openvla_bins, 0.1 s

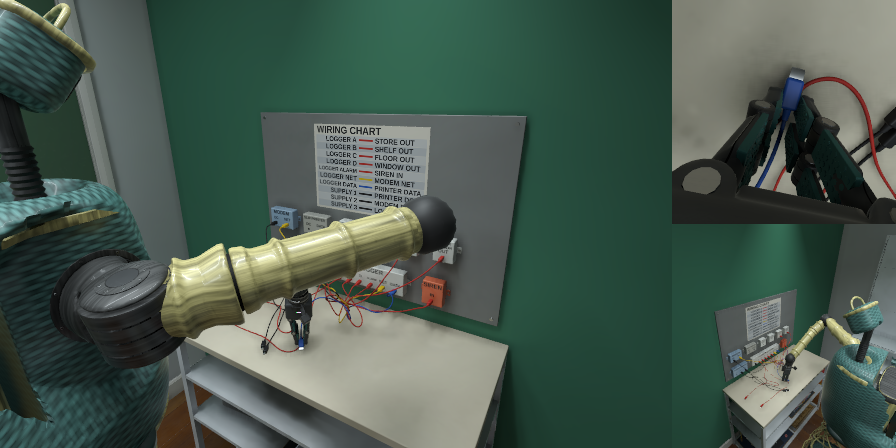R -111 353 1205, 1 88 47, -100 5 -6, 15. Camera 766, -2 -94 -34

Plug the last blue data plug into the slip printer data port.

127 122 126 128 128 128 0
